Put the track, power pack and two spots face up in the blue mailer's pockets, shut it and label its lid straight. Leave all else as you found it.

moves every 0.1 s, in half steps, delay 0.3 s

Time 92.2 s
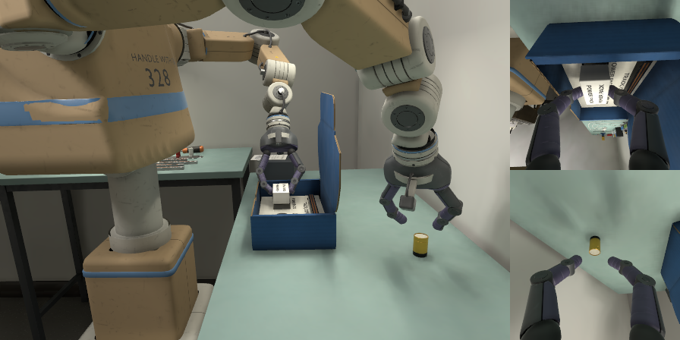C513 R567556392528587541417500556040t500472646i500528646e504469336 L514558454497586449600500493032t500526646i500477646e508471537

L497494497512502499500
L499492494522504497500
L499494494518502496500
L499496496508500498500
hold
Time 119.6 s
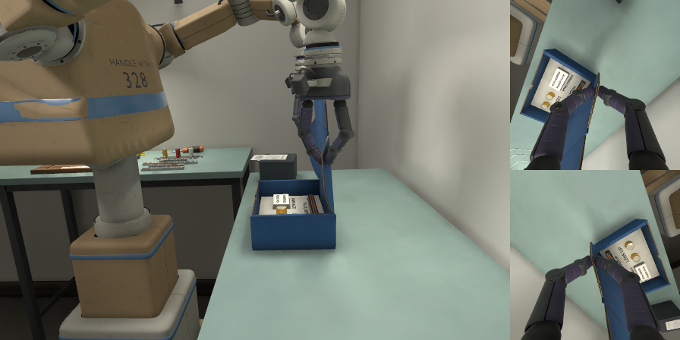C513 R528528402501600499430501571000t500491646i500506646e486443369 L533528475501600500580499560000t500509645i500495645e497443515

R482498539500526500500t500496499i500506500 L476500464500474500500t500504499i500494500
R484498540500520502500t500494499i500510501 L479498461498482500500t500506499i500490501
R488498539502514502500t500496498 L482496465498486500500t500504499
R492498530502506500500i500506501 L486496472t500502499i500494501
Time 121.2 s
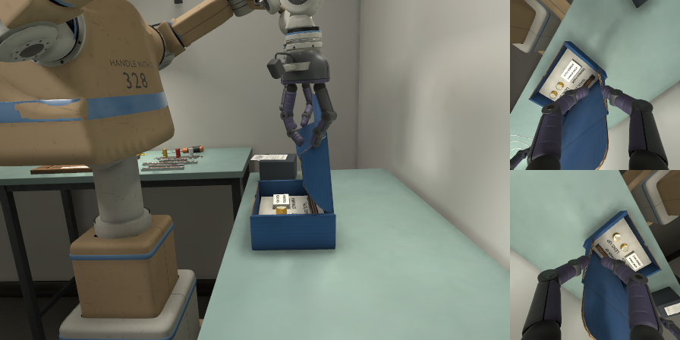C513 R523520407504600504425500567016t500484645i500517646e482436365 L527520471502600495583501555018t500517645i500483646e494436520

R508482488539460481500 L509480512459538488500t500501500
R508482488541462481500 L508482510456538487500
R508482490539462481500 L510484510458538487500
R510480492535466484500 L514482507461536488500
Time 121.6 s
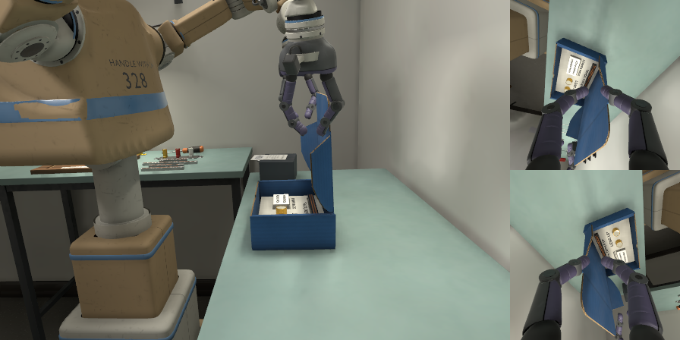C513 R525516405510595528409498541018t500483646i500517646e476439346 L530515473506595470596503527018t500517646i500483646e492439540

R515480495533468485500 L515480503465532489500
R518480500524476489500 L518480496474522493500
R519482504515486493500 L519480492485514495500
R516484507507494496500 L515484493491506498500
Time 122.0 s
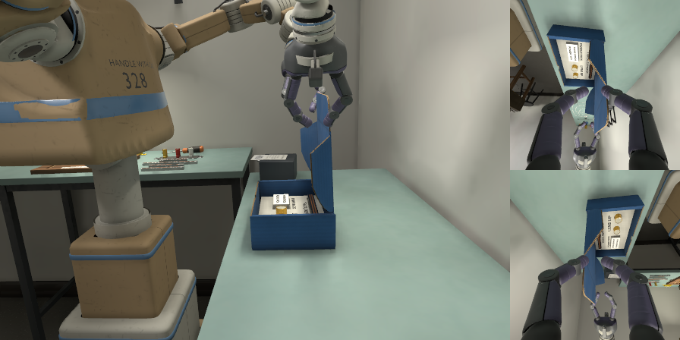C513 R528512404511583555401502516018t500482646i500517646e472446334 L532512473502582443600498501019t500518646i500483646e489447553

R510486506 L509486494
R503490505 L503490495
hold
hold
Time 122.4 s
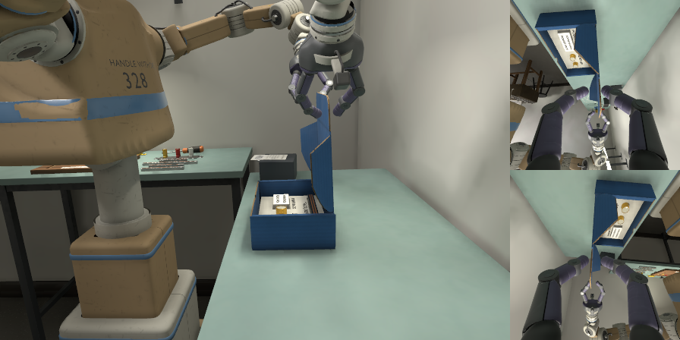C513 R532509405509577564400506507018t500482646i500517646e473448334 L536508472499576435600495493019t500518646i500483646e490448552

hold
hold
L498498500
hold
L498498498
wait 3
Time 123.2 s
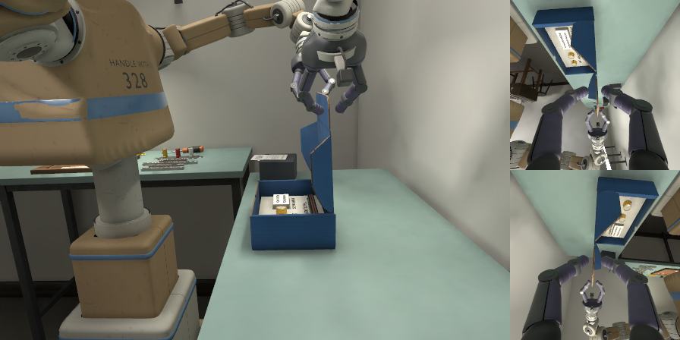C513 R532508405509577564400506507018t500482646i500517646e473447335 L537508471499576435600495493019t500518646i500483646e490448552

R499498506502500498500t500505500i500495500 L499496494502502498500t500496500i500504500
R501498516501500496500 L501496485501502496500
R502498526501500496500t500505500 L500498473501500494500t500496500i500504500
R502496536499500496500t500505500i500495500 L499498465501500494500t500496500i500505500
R502496538499500496500t500505500i500495500 L496498464t500496500
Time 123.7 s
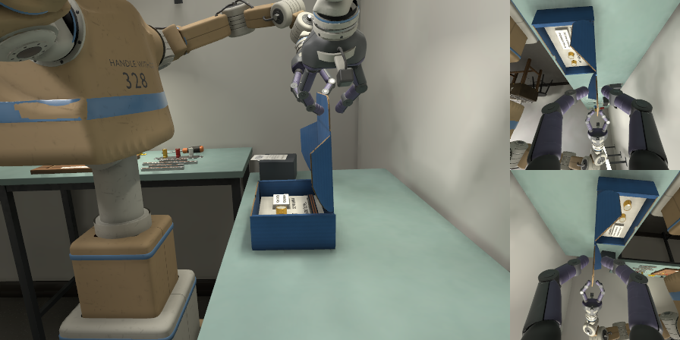C513 R532508406509576564400506507015t500484646i500516647e474448335 L537508470500576436600494492016t500516646i500484646e491447551

R500498537t500505500i500495500 L495498466500500498500t500496500i500505500
R500498527t500505500i500495500 L495498475500500498500t500496500i500505500
R498498517501500496500t500501500i500499500 L494498483499500496500t500496500i500505500
R493498508500500490500t500505497i500493496 L492498491498500490500t500496500i500502500
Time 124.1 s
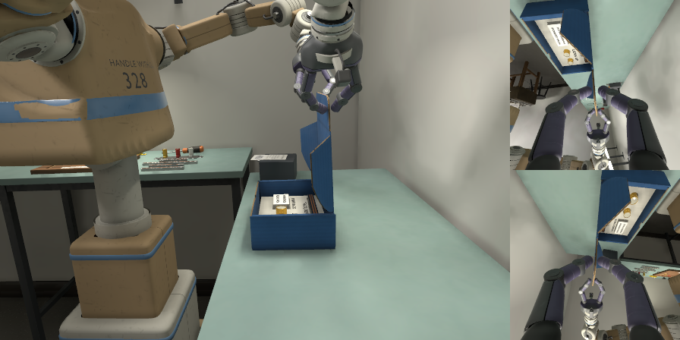C513 R534508414511576564401509507002t500491646i500509647e476448338 L537508463502577436599491492005t500511646i500489646e493447547

R491500504498500482500t500509495i500485493 L489500498498500482500t500499499i500503498
R486502503498500472500t500513493i500481490 L486502501498500472500t500494497i500510495
R482504502498500464500 L482506502496500464500t500490494i500517491
R478506503496500454500e471510461 L478508503496500454500t500488494i500518491e481512543
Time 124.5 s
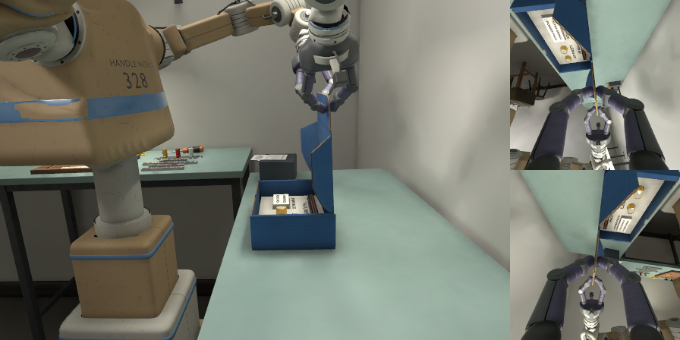C513 R533508416516576563401516507000t500493646i500508646e475448337 L537508461507576435598484492000t500508646i500491647e492448548

R476510503495500448500i500483492e472516463 L478510503495500450500e482516541
R474516502497500447500e476528464 L476514503495500448500e483526536
R474520502497500449500 L474518504495500450500i500516493
R474522502497500456500 L476522503497500456500
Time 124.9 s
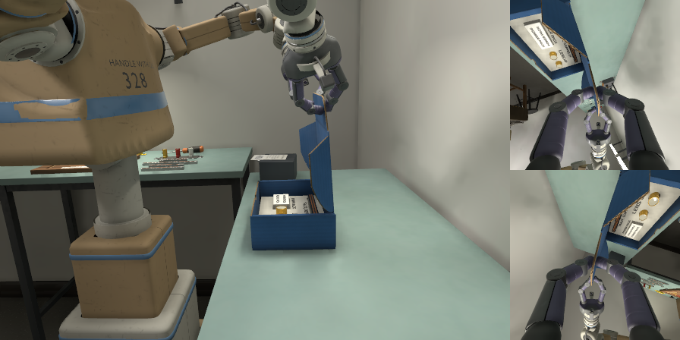C513 R531509416535570562409540506000t500493646i500507645e470450329 L534509461526570434591459493000t500508645i500493645e488450556

R478526503496500464500i500486493 L478526503498500464500
R480530502496500472500 L480530502500500469500
R480532502497500478500 L480532502499500478500i500513494
R482530502499500484500 L484528503499500484500
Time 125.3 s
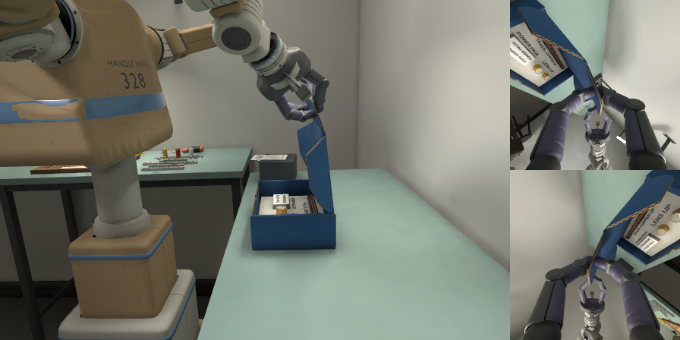C513 R526511417557555561428569506000t500491646i500505645e466458323 L529511461547555431572431495000t500509646i500495645e486457563

R484528501498500490500t500510496i500490496 L484528503500500490500t500490496i500510496
R486528501497500495500t500503499i500496498 L488528503t500497499i500504498
R490530500t500499500i500500499 L490528502502500498500t500502500i500500499
R492530502500500500500t500496500i500502499 L494530501t500504500i500498499
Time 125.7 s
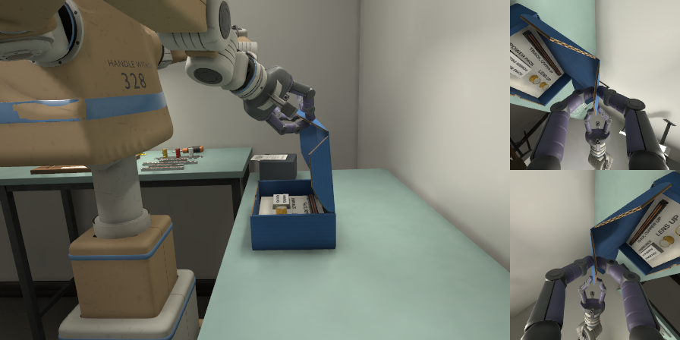C513 R523516417565546560439579505000t500491646i500506646e465467321 L526516461556546431561421495000t500509645i500494646e485466565

R494528501t500495500i500503499 L496528501t500505500i500497499
R496524501t500492500i500509500 L497524503t500508500i500491499
R498520500i500509500 L498522502t500507500i500490500
R498516500t500492499i500512500 L498516502500500502500t500508499i500488500
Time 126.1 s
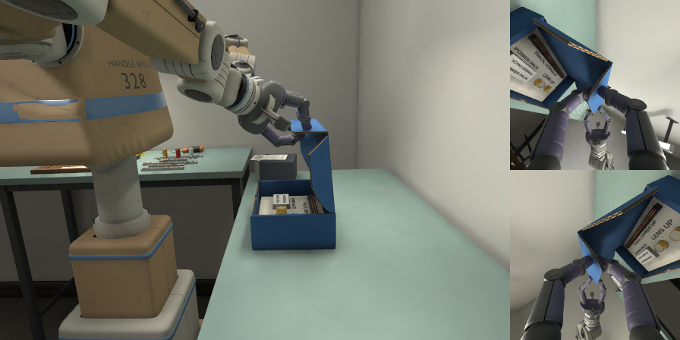C513 R521521417566546560440580505006t500487646i500509646e464472321 L525521461556546431559420495005t500513646i500491646e485472566

R498508498498500502500t500495499i500507501 L498508502501500504500t500506499i500493501
R496498493500500508500i500503501 L498498509502500508500i500497501
R495488487501498514500 L497488515501500512500
R493480477501498522500t500502499e488448492 L497478525500500520500t500498500e492448510
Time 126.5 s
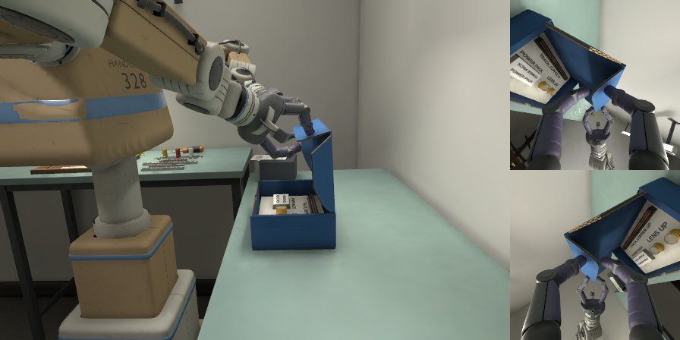C513 R521524417566546560440580505026t500476646i500519646e464474320 L524524462556546431560420495027t500525646i500481646e485474566

R493476469500500529500t500504500e484440493 L499474531504500530500t500496500
R494474462500500537500t500505500e482434494 L502472536508502537500t500495500
R497476460497498542500t500505500 L505474540511502541500
R506480462489494543500 L512478536517506541500t500497500
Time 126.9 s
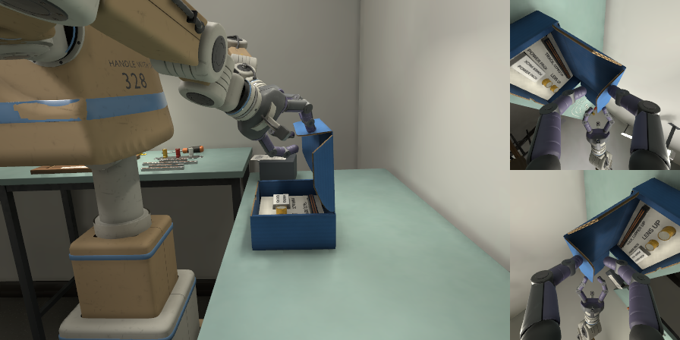C513 R520521413558554561429571505030t500474646i500521647e462465319 L524521466549554431570429494031t500527646i500479647e482465568

R516482468481488543500t500503500 L518482529525510540500t500498501
R526488476470482539500t500501500 L527488519534518536500
R531492483463478537500 L534492513541522530500t500499500
R532496489460474533500t500499500 L534496507545526527500
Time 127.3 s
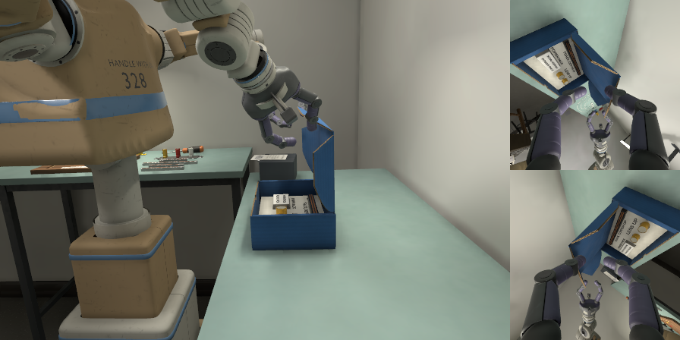C513 R520518406541569559414551500025t500478646i500521647e462454321 L525518473532570436585449487027t500523646i500479647e482453566

R531498491460474531500 L532500505544526525500
R529504492463476528500 L531504501542524524500
R527512492471480527500 L527512502535520521500
R522518495480486521500 L523518501524514515500
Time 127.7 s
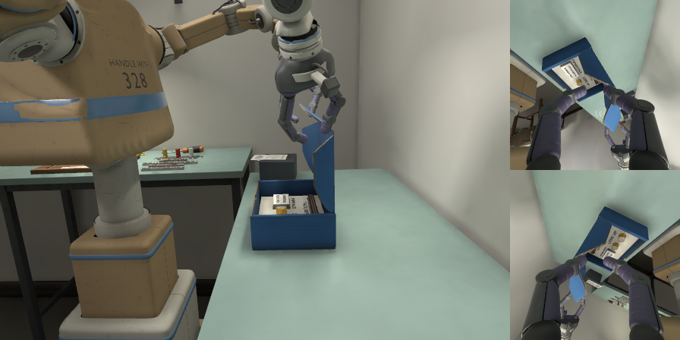C513 R526518401512589543406524476025t500479646i500521647e475442341 L532517476505590456589476462025t500521646i500479647e491442544

R516522499486490513500 L516524501515510511500
R508522498493494508500 L509522502508504507500
R503516497499498504500 L504516501503502503500
R500508498 L500508502
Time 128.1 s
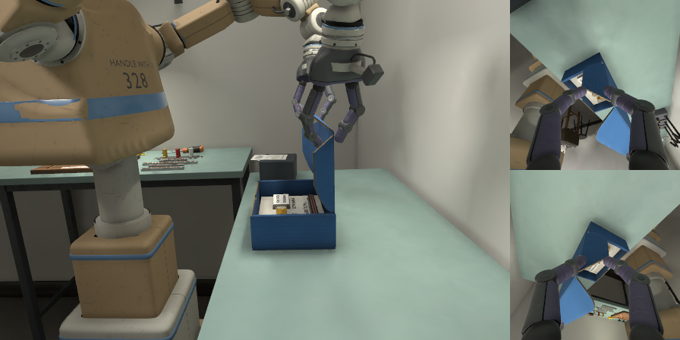C513 R532521399491596526408502462026t500478646i500521647e484441363 L538521477488596476586498448025t500521646i500479647e496441521

hold
L496498501
hold
R497498503
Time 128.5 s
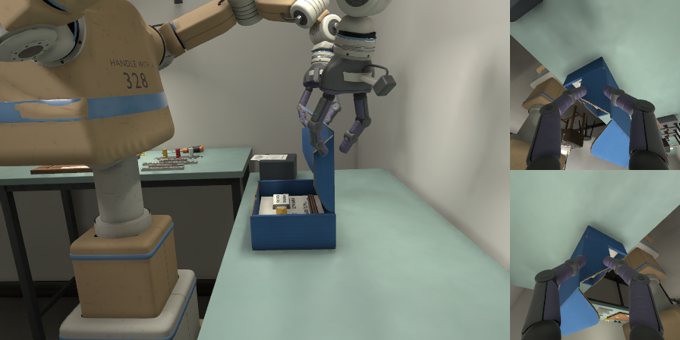C513 R533524399487596525408498460026t500478646i500521647e485443366 L539524477484596479585502447025t500521646i500479647e497443518

R497498507 L495498495
R497498513 L493500487498498500500
R495500526502502500500 L491500475496498501500
R493500536504502499500 L489500470494500501500
R490502539505500497500 L484502465491500498500
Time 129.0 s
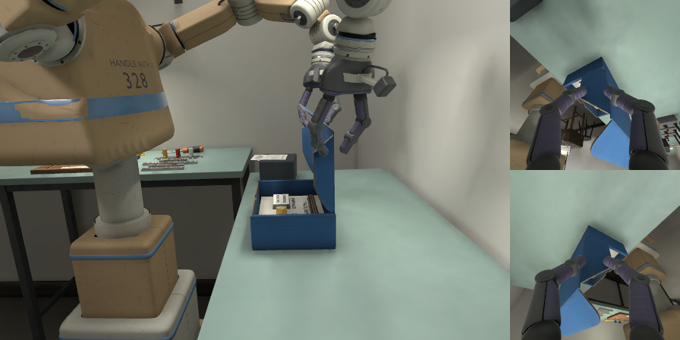C513 R533524400488596525408498460026t500478646i500521647e486443367 L539524476485596478585502447025t500521646i500479647e497443517

R482504539510500492500 L476506464488500492500
R470508531515498484500 L464510475483502487500
R460512523522496477500 L456512485475504481500
R454516514527494472500 L452516494470504476500
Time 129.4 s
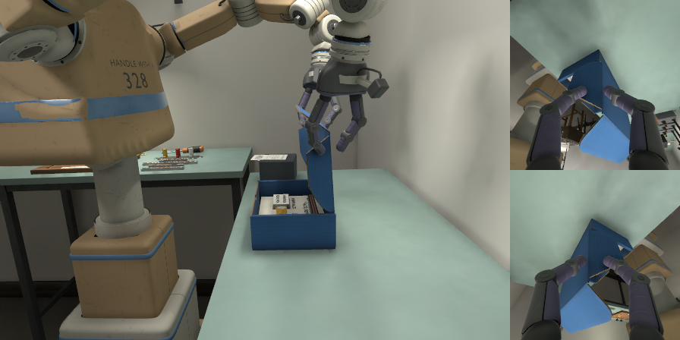C513 R532525407489596527408501460026t500478646i500521647e486444365 L537525470485595474585499447025t500521646i500479647e498444520

R451520509528494467500i500498499 L449520501468506474500e479534613
R450528505530490467500e458546401 L450526505465510473500
R451530502530488467500i500497499 L450530505465514473500
R455536500528484467500 L454536506467516472500i500501500
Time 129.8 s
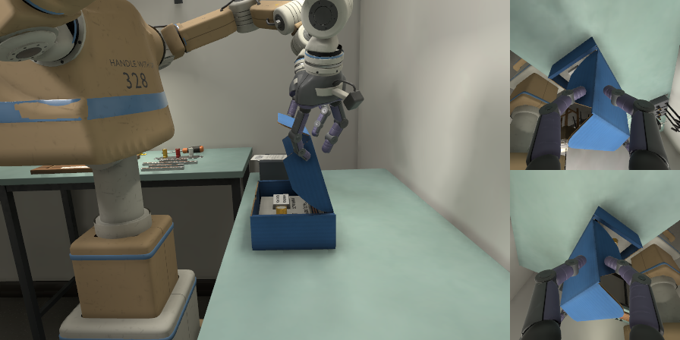C513 R525528411504591541411522459027t500478646i500522647e480449343 L529528467498591458582477447027t500521646i500478647e495449542

R459538499525482466500t500501500i500498500 L459538507471518471500
R463540500521480467500t500504499i500494499 L464542506473520471500
R469540499518478470500t500506498i500492498 L470542504478524472500
R475540499508472472500 L475542505486528472500
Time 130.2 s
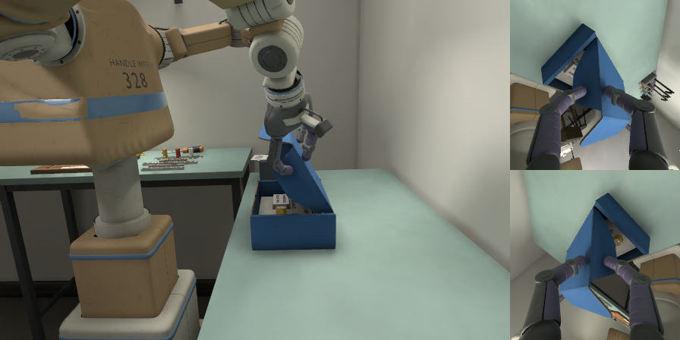C513 R516534412519578559424550458027t500478646i500521646e470461327 L521534468510578438569450448026t500522646i500479647e489460559

R481538498498468474500 L481538506498532472500
R485534497484464475500t500505499 L485534505511534473500
R487530497475464477500t500503500i500495499 L489530504523536475500t500499500i500502499
R491524498469468480500i500498500 L491524504527532476500i500501500
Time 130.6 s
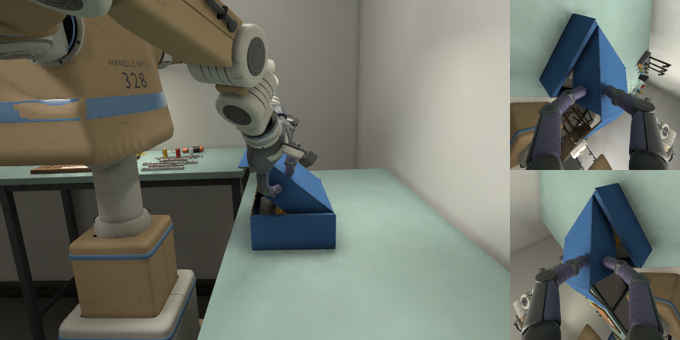C513 R511543412524568570445568452022t500480645i500519646e466470321 L515543469513567427547431445027t500522646i500478647e485470566

R491520498468474484500t500501500i500499500 L493518504528526480500
R493514497475482489500t500497501i500505502e530476532 L493512504523518485500i500499500e523474464
R494508499482490494500t500492500i500509501 L494506501516512490500t500505500i500493500
R498496498490498500500t500483500i500517501 L498494500510504500500t500514500i500487500
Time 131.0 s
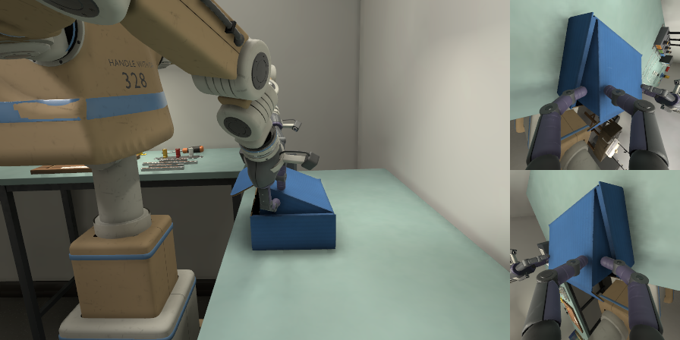C513 R509549411519576562470565430018t500481646i500516645e471467326 L513549470509576435520435426026t500522646i500480646e489468560

R504480499494504510500t500482500 L504480501508494509500t500515500
R512464499496510519500t500486500 L515464501508488517500t500512500
R520452500493516526500t500495500 L518452500511484524500t500504500
R533446499489516527500t500503500 L521440502515478530500
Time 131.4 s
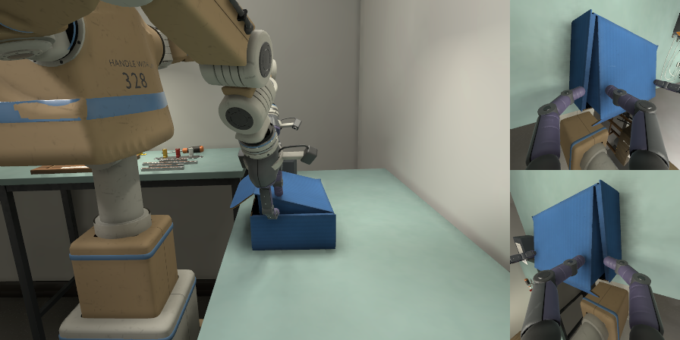C513 R509549410517582554475557422046t500466646i500529647e474463330 L513549470508582444514443419046t500533646i500470647e492463556

R545444500487510525500t500505500 L519434504515472532500t500497500
R562452511487498517500 L511436506515466530500t500497500
R577464524489488506500 L501438506514462526500
R588484540491476496500t500501500 L492438500511456524500
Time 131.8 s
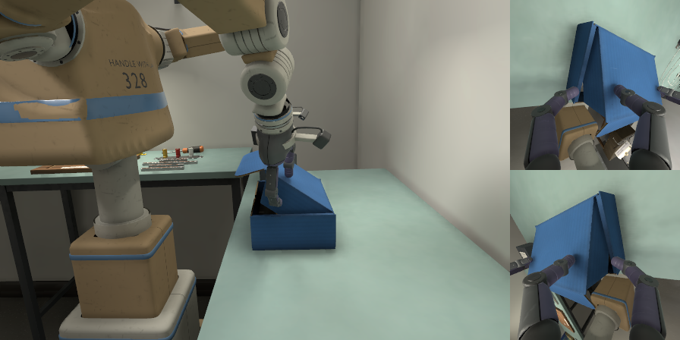C513 R515540410506588548458545421053t500464646i500534647e478455337 L517538471499588452536455418053t500537646i500467647e493454550

R587510551496468489500 L483444489509454523500
R577536563497466486500 L480450474507452523500e500470473
R561558567499472488500 L481458457505452523500e507476464
R540568561500478490500 L481470441502454526500e514488452
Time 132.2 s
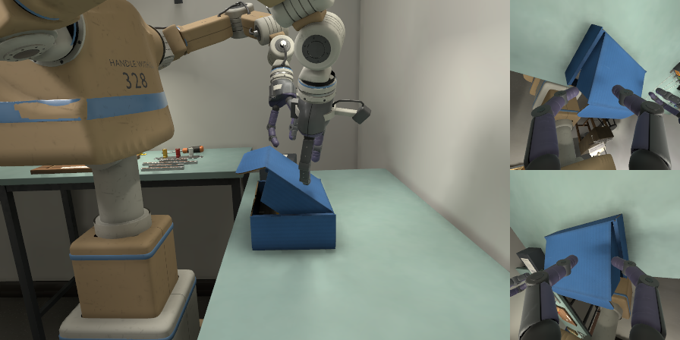C513 R530536415499590543467540415051t500465646i500534647e487453357 L517528471497590457562468428051t500535646i500467647e492447547

R522570555498484492500 L480480427502452526500e520500442
R508556539499490494500 L476492419502452528500e525510435
R501538524499496496500 L474502418502454528500e525518435
R500518510 L474508428502458526500e520520442
